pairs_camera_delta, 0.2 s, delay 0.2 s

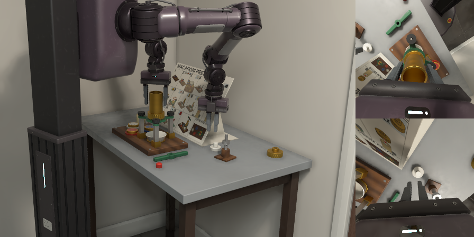R 134 38 1750, -2 96 29, 96 10 -28, 16. L -86 -66 1769, -2 96 28, -99 -7 16, 63. Base. Camera 630, 2 -96 -29

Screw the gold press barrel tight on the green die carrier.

R: position x=+0 y=+0 z=+0 rotation rx=-0.1 ry=+0.0 rz=+0.0 | L: position x=+0 y=-1 z=-1 rotation rx=+1.3 ry=-47.2 rz=-14.2 | base forward=+0 left=+0 turn_left=+0.0
